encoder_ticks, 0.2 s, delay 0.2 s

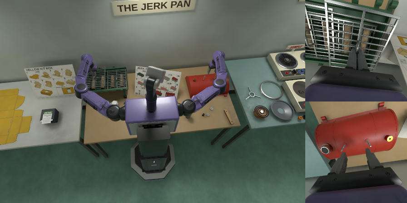R joints 101 65 67 56 -49 -98 16, 536 -590 236, 0 0 -100, -4 100 0, 57. L joints 102 57 67 63 -48 -98 34, 582 483 242, -1 -1 -100, -1 100 -1, 7. Torso joints 795. Base. Camera -479 35 1591, 48 -4 -88, -8 -100 0
3196,2789,2810,2682,1492,930,2236,57,3205,2696,2812,2761,1502,930,2438,7,795,0,0,2048

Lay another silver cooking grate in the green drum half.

3197,2791,2810,2684,1492,930,2236,57,3185,2690,2800,2751,1489,967,2432,0,795,0,0,2048
